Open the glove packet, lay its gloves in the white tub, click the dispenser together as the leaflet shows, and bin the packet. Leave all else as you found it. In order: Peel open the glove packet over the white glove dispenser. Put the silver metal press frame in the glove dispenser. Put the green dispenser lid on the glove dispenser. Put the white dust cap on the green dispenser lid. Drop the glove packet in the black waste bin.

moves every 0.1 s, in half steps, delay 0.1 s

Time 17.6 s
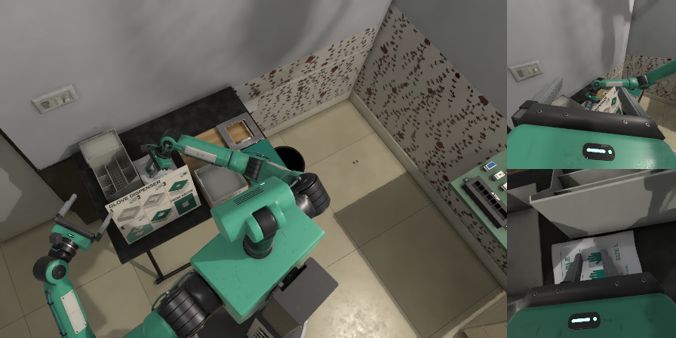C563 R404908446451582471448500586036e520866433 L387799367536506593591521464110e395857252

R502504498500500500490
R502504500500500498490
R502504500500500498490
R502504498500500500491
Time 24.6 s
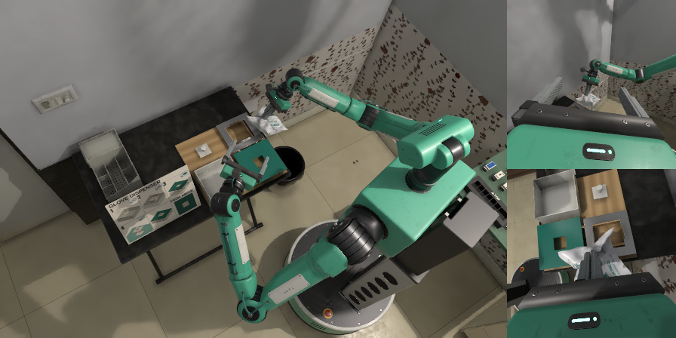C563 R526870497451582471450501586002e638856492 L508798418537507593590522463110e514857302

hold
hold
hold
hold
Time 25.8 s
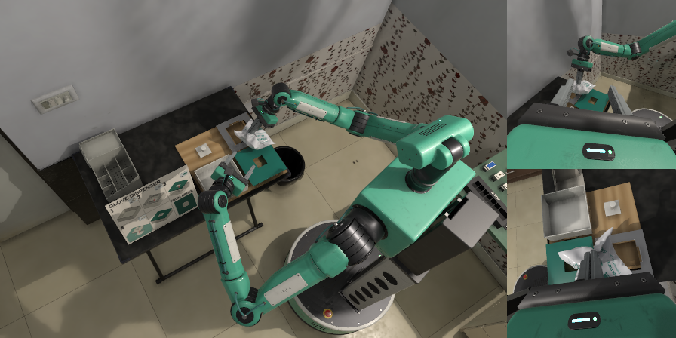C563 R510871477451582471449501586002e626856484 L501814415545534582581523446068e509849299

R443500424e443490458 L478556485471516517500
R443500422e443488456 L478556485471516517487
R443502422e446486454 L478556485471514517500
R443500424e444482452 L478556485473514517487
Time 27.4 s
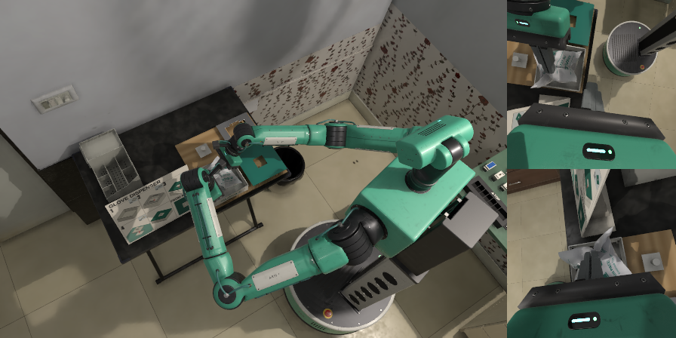C563 R476873433451582471449500586002e595842460 L484853405541588524551500414000e495833309

hold
hold
R504496502 L506496500
hold
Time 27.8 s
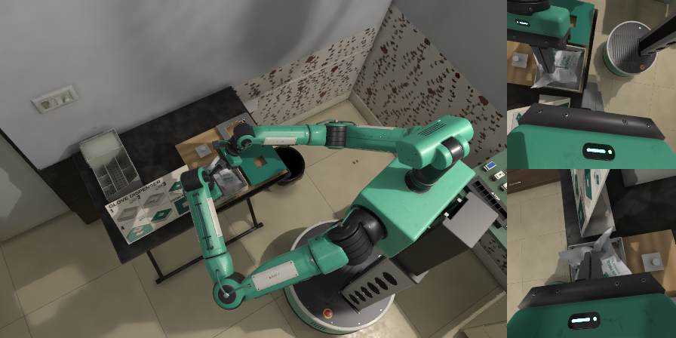C563 R476873433451582471449500586002e595842460 L484853405540588524551500414000e495833309

R504496502
hold
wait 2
R504506500 L504498502500500502500
R504516500 L504500506
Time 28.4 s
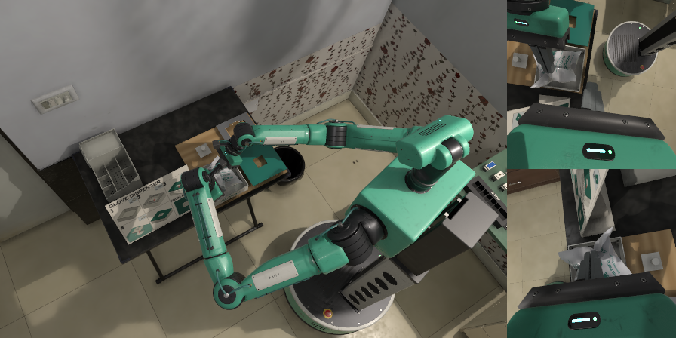C563 R476873434451582471449500586002e595842461 L484853405540588524551500414000e495833309

R506532500498500502500 L502504514498500504500
R506546500498500504500 L499506518496500506500
R506554504498500504500 L499506522496500506500
R510552504498500504500 L499508524498500506500
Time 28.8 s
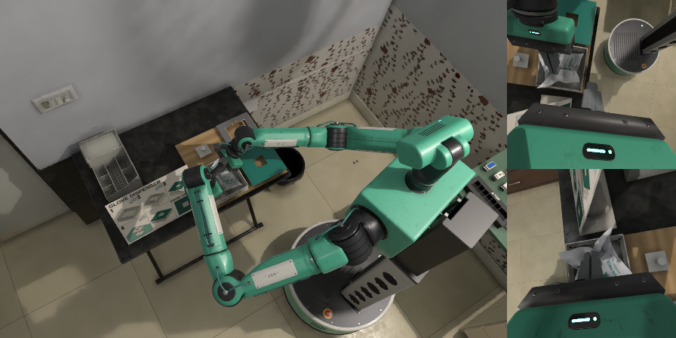C563 R477880434450581470449500586002e597845460 L484854407538590522551500414000e495834312

R518544509498500506500 L501514530498500506500
R524532513498500506500 L503520538496500508500
R529522519496500508500 L500526548496500510500
R535516521496500508500 L500534556496500510500
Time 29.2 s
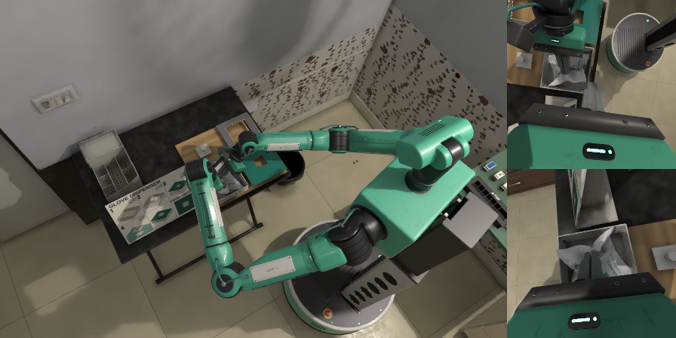C563 R479891435447579468449500586002e601851460 L483858414534592520551500414000e494836319

R537512523496500508500 L500542554496500508500
R537512521496500508500 L496548548496500506500
R537510519496500508500 L493556538498500506500
R535510517496500508500e538528507 L491562530
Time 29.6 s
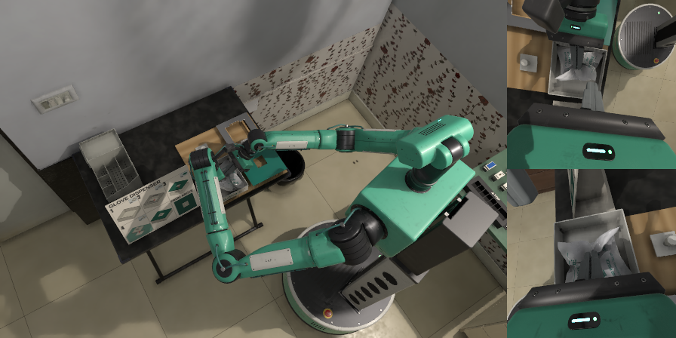C563 R487894440442574466449500586002e611858465 L482867426529594516551499414000e494840331

R528508513496500506500e528522503 L489564526
R518504509 L489558524500498502500
L491542516
L498524510500500502500
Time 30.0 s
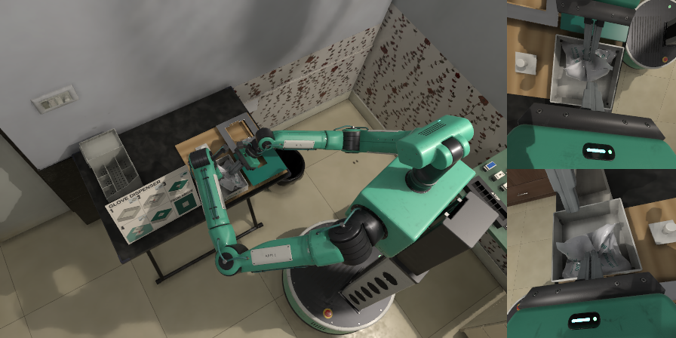C563 R493897443439571464449500586002e619863467 L479882432527595516551500414000e497844337

L500510502
L502500500
hold
hold
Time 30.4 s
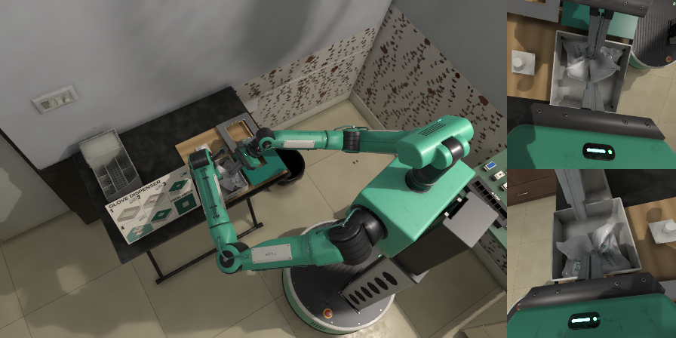C563 R493897443439571464449500586002e619863467 L478885433527595516551500414000e497845338

hold
L506502502
L510510506
L514522508
L518532511502500498500
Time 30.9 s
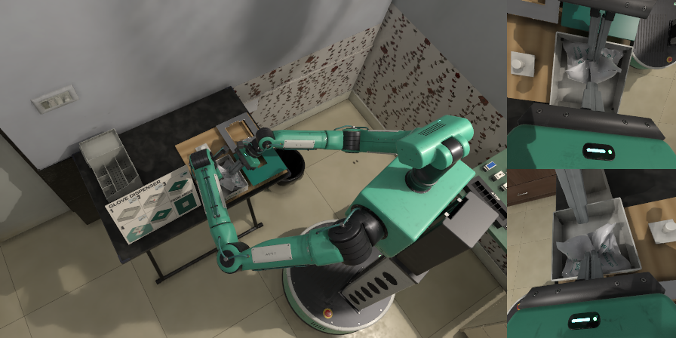C563 R493897443440571464449500586002e619863467 L480888435527595516551500414000e498847339

L518536511
L514538508500500502500
L510536504498500504500
L508534502498500504500
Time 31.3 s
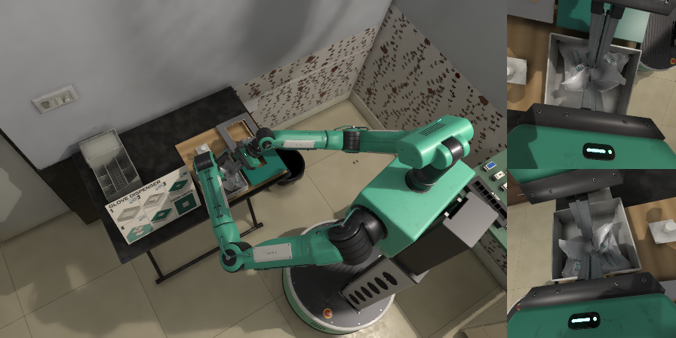C563 R493897443440571464449500586002e619863467 L482896437527595516551500414000e500849340

L506528500498500504500
L504522500
L504518500498500502500
L504514500
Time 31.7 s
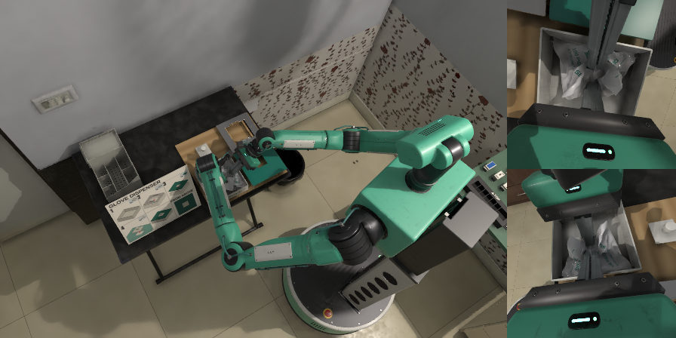C563 R493897443440571464449500586002e619863467 L483902437525596515551500414000e501852341

L502510500500500502500
L502510500500500502500
hold
hold
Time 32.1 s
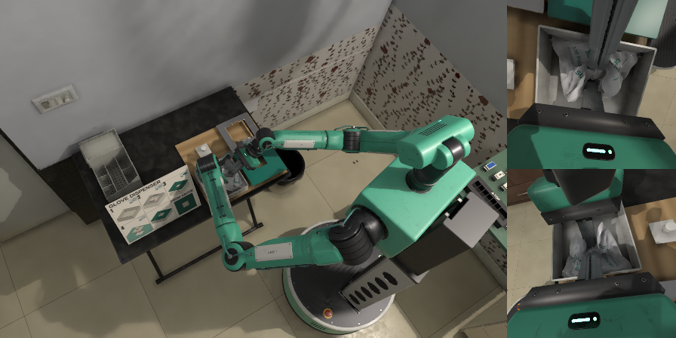C563 R493896443440571464449500586002e618863467 L483903437524596514551500414000e502852341

hold
R504494502498500502500
R504488502
R504480502498500502500
R506472502498500504500
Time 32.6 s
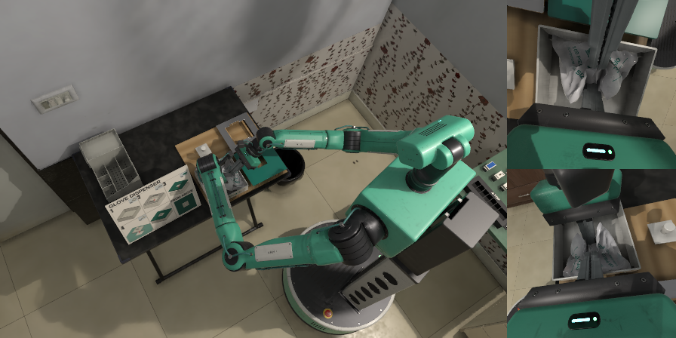C563 R493895443439570463449500586002e619863468 L483903437524596514551500414000e502852341

R506470502498500504500
R506468502498500504500
R506466504498500506500
R506466504498500506500
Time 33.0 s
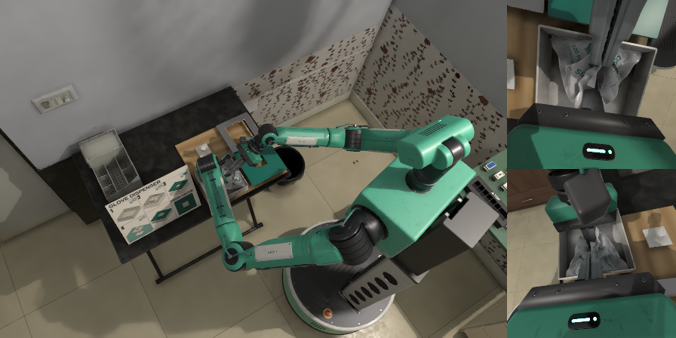C563 R493889444437568462449500586002e620863469 L483903437524596514551500414000e502852341

R506468502498500504500
R506470502498500504500
R506478502
R504484502498500502500
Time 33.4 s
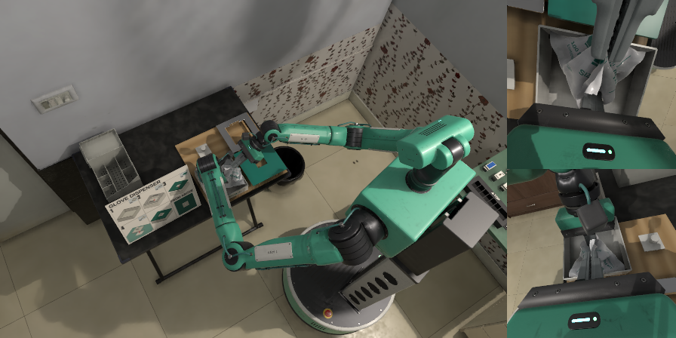C563 R494883444434565461449500586002e621863471 L483903437524596514551500414000e502852341

hold
hold
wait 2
R504500500
R504502500
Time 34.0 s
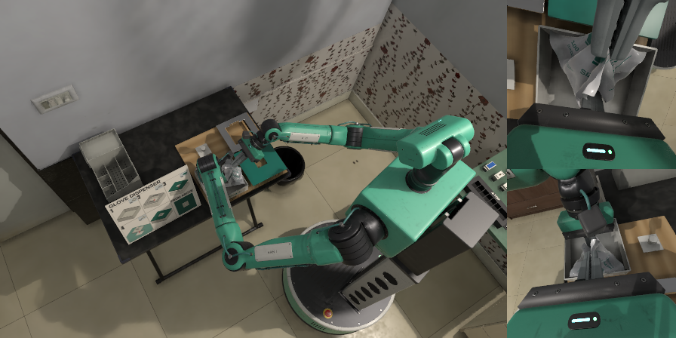C563 R494881444434564461449500586002e621863472 L483903437524596514551500414000e502852341

R506508502 L504504498
R506512502 L502500498
R506514502 L500490496
R504514500 L498478496
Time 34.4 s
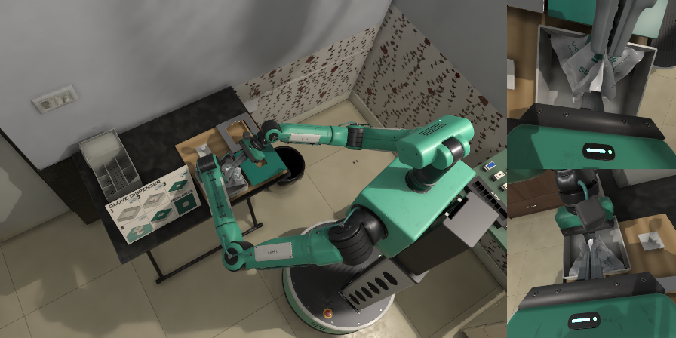C563 R495884445434564461449500586002e622863472 L483903437524596514551500414000e502852341

R504508500 L496464496502500498500
R504502500 L494456496502500496500e488482498
R504500500 L494456494502500494500e486480498
L496458496504500494500
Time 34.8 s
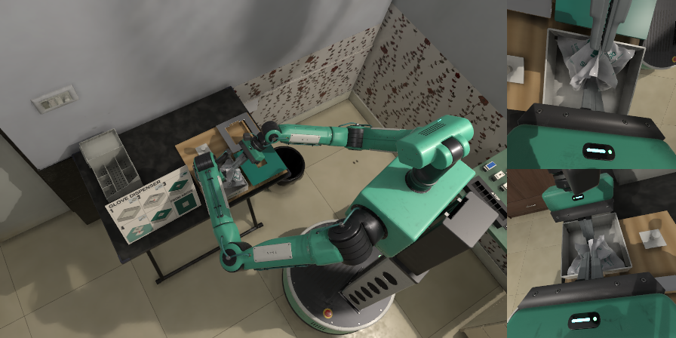C563 R495886445434564461449500586002e623864471 L481895436526595515551500414000e500850340

L498466498504500494500
L498478498
L500490498
hold
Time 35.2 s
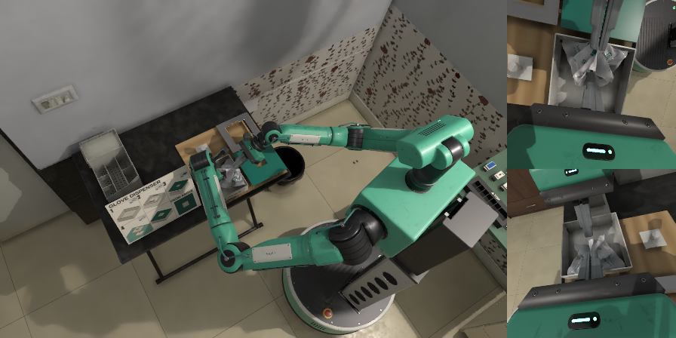C563 R495886445434564461449500586002e623864471 L480890435529594517551500414000e498847339

hold
hold
hold
hold
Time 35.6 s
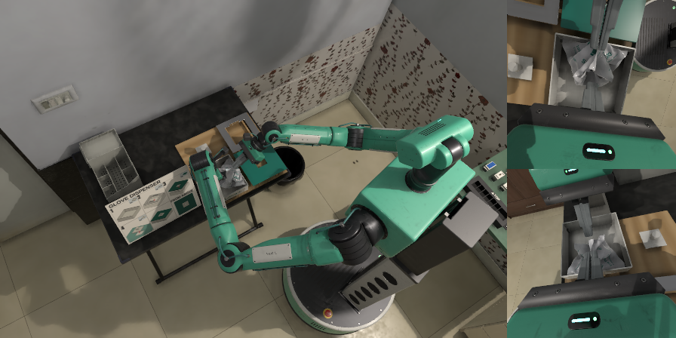C563 R495886445434564461449500586002e623864471 L480890435529594517551500414000e498847339

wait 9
L506500502
L510506506500500498500
L516514511502500498500
L520518515502500498500
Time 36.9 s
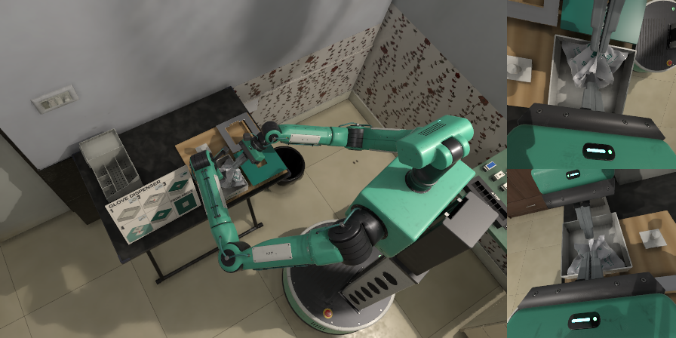C563 R495886445434564461449500586002e623864471 L481891436530594518551500414000e499848339

L524516515502500496500
L525512517502500496500
L524510515504500494500
L524506513504500492510
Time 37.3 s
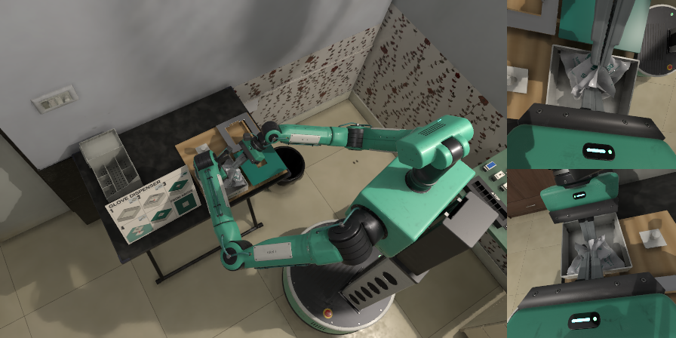C563 R495886445434564461449500586002e623864471 L486895440533593519551500414000e501850341

L524506511504500492507
L520508509504500494508
L512512506
L506514502500500502512
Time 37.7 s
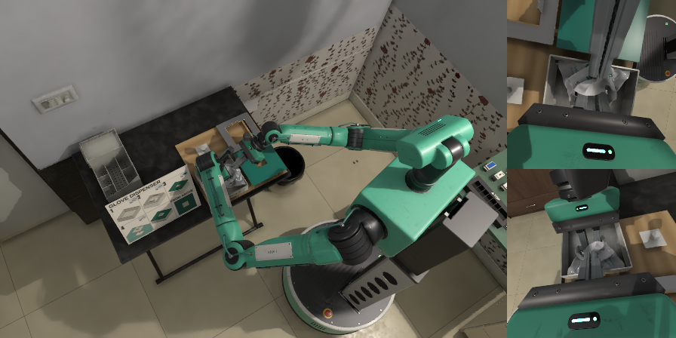C563 R495886445434564461449500586002e623864471 L490897442537590522551500414014e502853342

R504498500 L500514498498500504500
R506498500 L494514496498500506506
R508498500 L490512492496500508500
R510496502 L488510490494500508500
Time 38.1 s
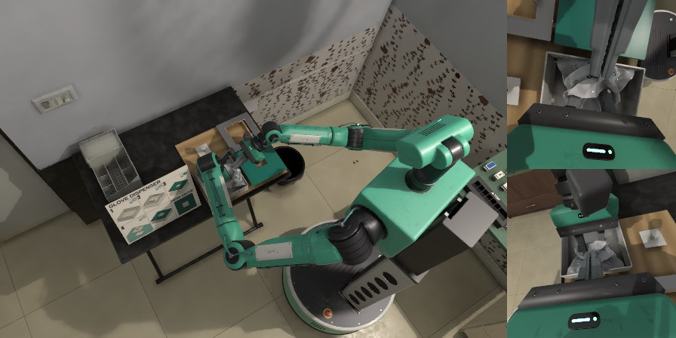C563 R495886445434564461449500586002e623864471 L489901442534592521551500414032e503854343

R510498504 L486506490496500508500
R510498504 L482502487496498510500
R510498504 L482502485494498510500
L482502487494500510500
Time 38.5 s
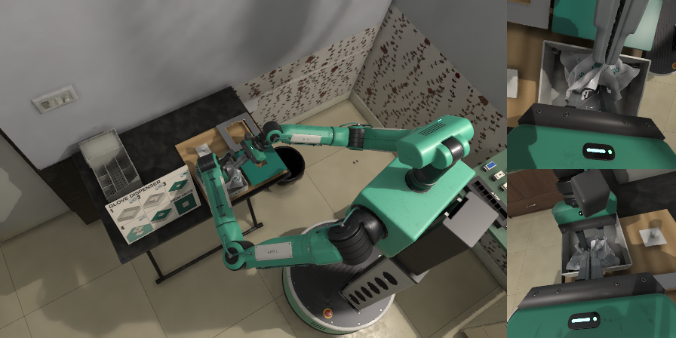C563 R496886445434564461449500586002e624865472 L486902440529594517551500414031e502853342

R508496504 L486502490496500508500
L490500492
L500500498500500500500
L512498504502500494497
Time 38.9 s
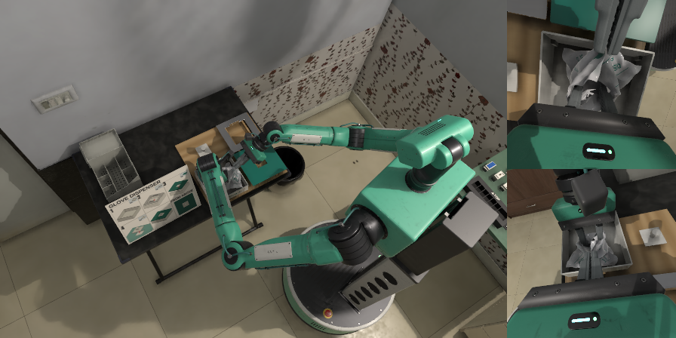C563 R497886445434564460449500586002e625865472 L483902438525596515551500414031e502852341

L522498509504498490500
L526498513506498488500
L524498513506500490500
L518500509504500492500
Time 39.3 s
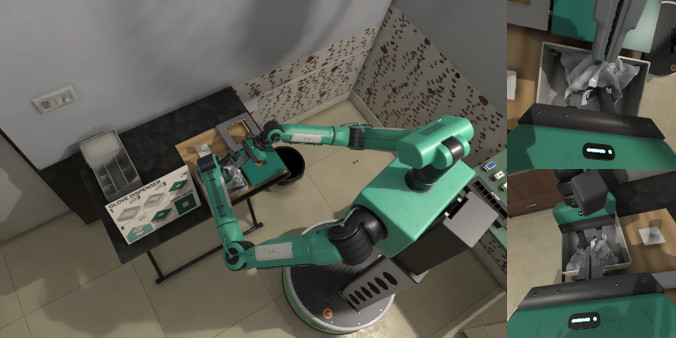C563 R497886446434564461449500586002e625865472 L488902441533592520551500414028e503854342

L512504504502500496500
L506506502502500498500
L504504500
L504504500
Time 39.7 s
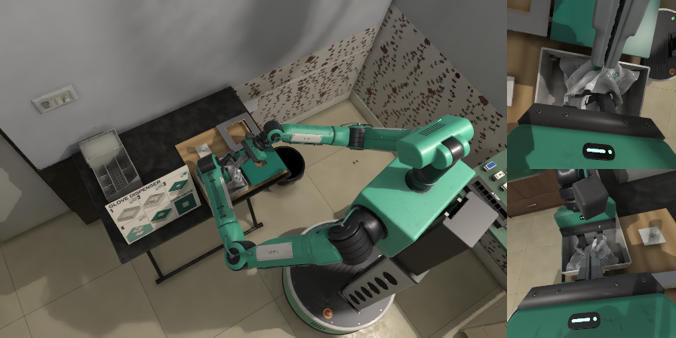C563 R497886446434564461449500586002e625865472 L489903441535591521551500414028e504855342

hold
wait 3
L504504500496500498500
L504504500492500496490
L504504500494500498490
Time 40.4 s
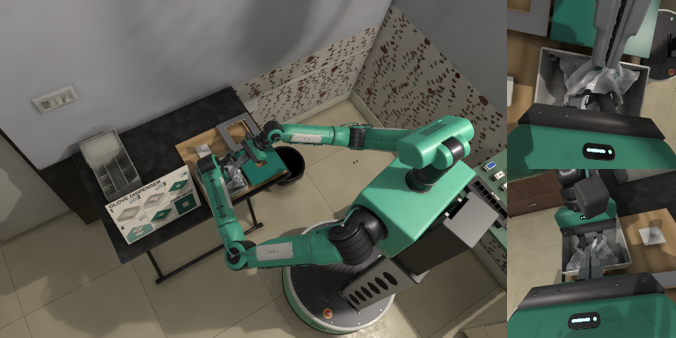C563 R497886446434564461449500586002e625865472 L489903441536591520551499414028e504855343

L504504500498500500490
L504504498500500500491
L504504498500500500491
L504504498498500500495
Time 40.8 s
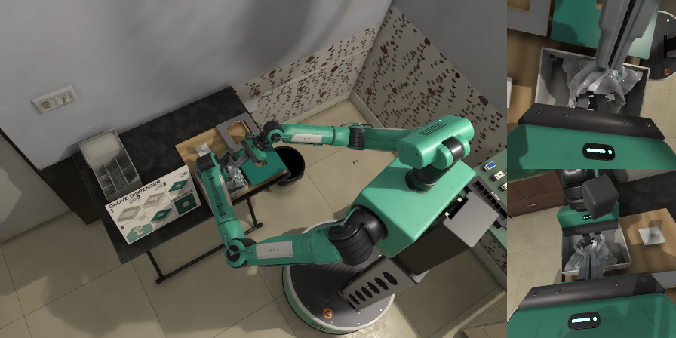C563 R497886446434564461449500586002e625865472 L489903442537591518551496414009e504854345

L502504498
hold
hold
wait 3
L502500500502500502500
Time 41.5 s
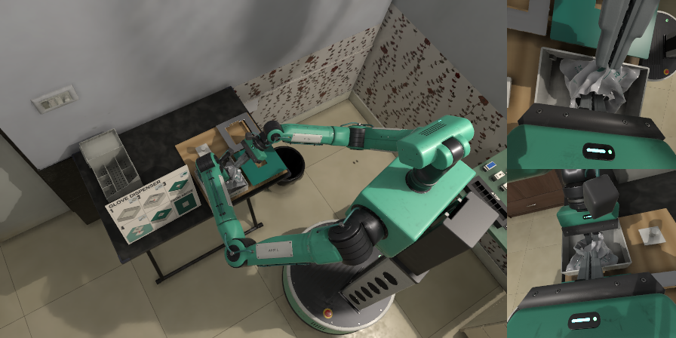C563 R497886446434564461449500586002e625865472 L489903442537591518551496414002e504854345

L502494500504500502500
L502484498506500502500
L500472498506502500500
R506498500 L498460496
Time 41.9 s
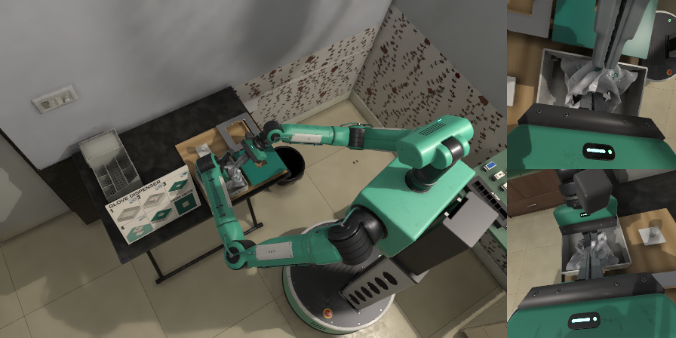C563 R497886446434564461449500586002e625865472 L489901441536591521551499414002e504854343

R508502502 L496450496502500500500
R510504502 L494442494502500498500
R510506502 L492438494502500496500e482476497
R510506504 L492440494502500496500
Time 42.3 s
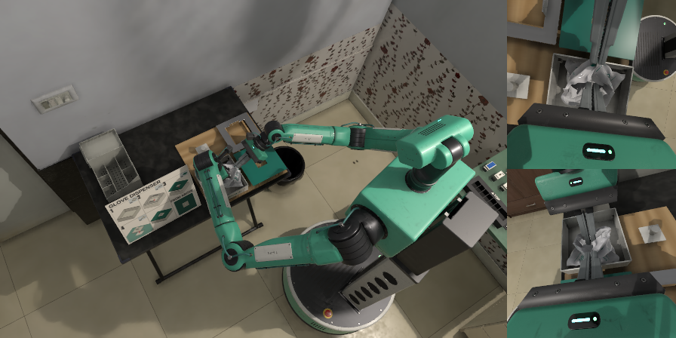C563 R498887446434564461449500586002e626865473 L488890440538590522551500414002e502852341

R510506506 L494444494502500496500
R510504504 L496458496502500496500
R508502502 L498474496
L502488498
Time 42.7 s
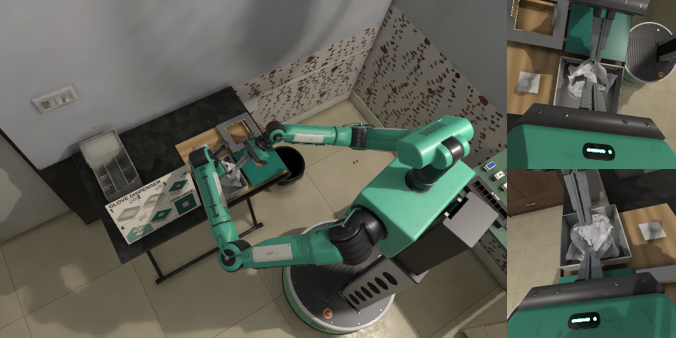C563 R500889447434564461449500586002e628866473 L486880439540589524551500414002e499848340

L502494500
hold
hold
hold
hold
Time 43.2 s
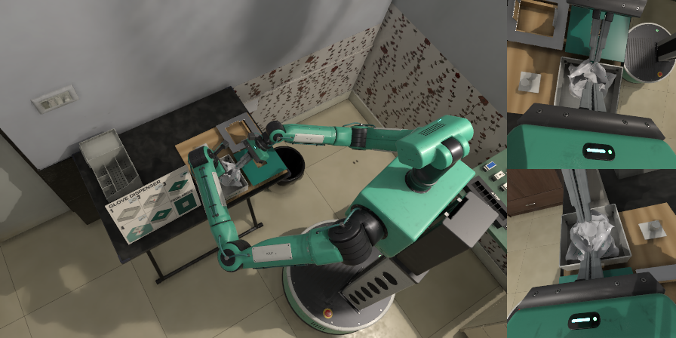C563 R500889447434564461449500586002e628866473 L486879439540588524551500414002e498847340

hold
hold
hold
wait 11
R504498502 L502490498
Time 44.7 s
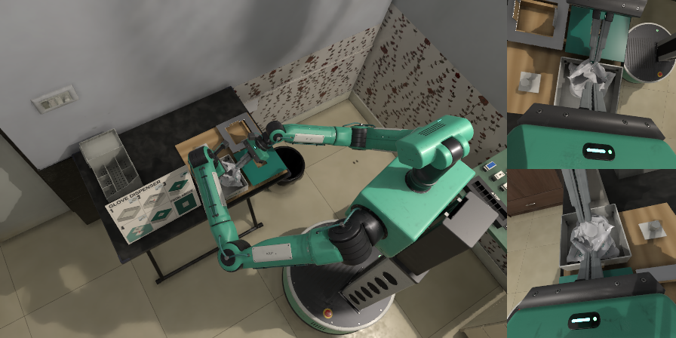C563 R500889447434564461449500586002e628866473 L486879439540588524551500414002e498847340

R506500502 L500482498
R510500504 L496472496
R512500504e506506496 L494462496
R512500504 L492456494
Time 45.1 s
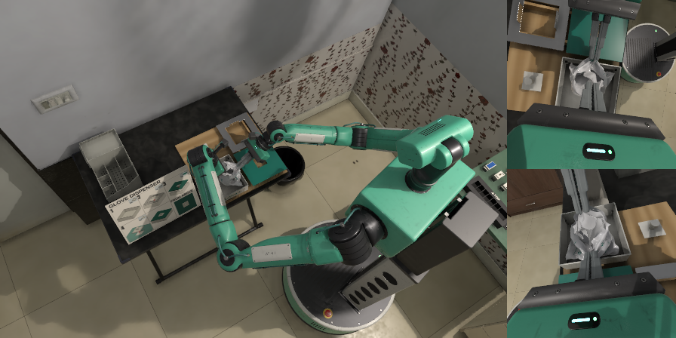C563 R501889448434564461449500586002e629867473 L485875438540588524551500414002e498846340

R512502504 L492456494
R516500509 L492458494
R520500511502500500500 L494460494
R527500515 L494466494500498500500
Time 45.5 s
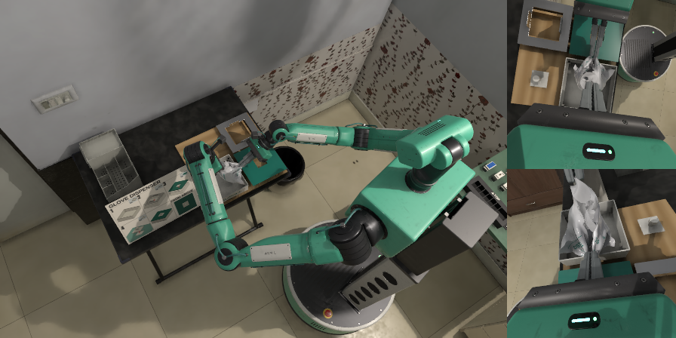C563 R503890450434564461449500586002e631868473 L483866437540588524551500414002e495843341

R535498519 L494470496
R541494523 L496474498
R547494528 L496476496
R557494532 L496480496
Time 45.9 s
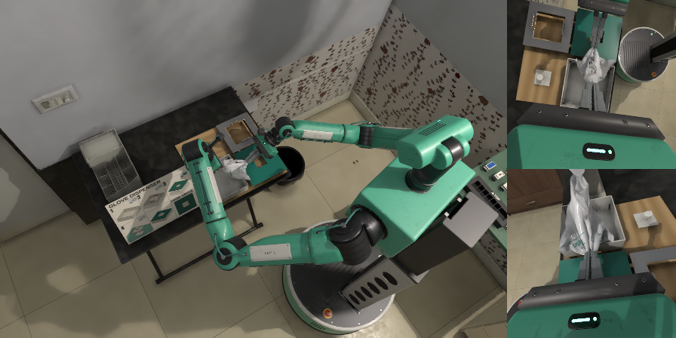C563 R510889454434564461449499586002e637869477 L482861437541588524551500414002e494841341

R565488536 L498482498
R569480538 L500486500
R569478538 L502488500
R567474536e555496522 L502488498e494488502
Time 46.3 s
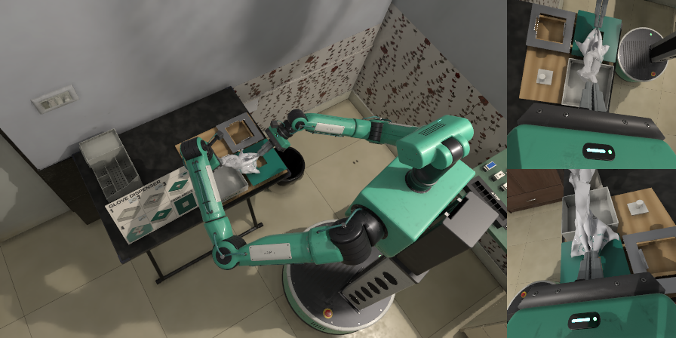C563 R524886462434564461449500586002e650869483 L481858436540588524552500414002e494839341

R563472534 L502488498e492482498
R549478528 L502490498e492484498
R531484517 Le494488500
R516490507 L502496500
